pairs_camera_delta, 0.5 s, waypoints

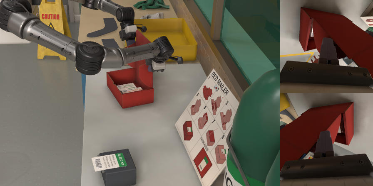R 58 -110 1878, -22 45 87, 18 89 -42, 0. L -38 -224 2077, 20 98 -5, 44 -14 -89, 0. Camera 1827, 1 -87 -50

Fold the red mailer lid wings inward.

R: position x=-27 y=+8 z=+1 rotation rx=+0.2 ry=+0.0 rz=+0.1 grip=+1 | L: position x=-21 y=+15 z=-11 rotation rx=-0.1 ry=+0.0 rz=-0.1 grip=+1
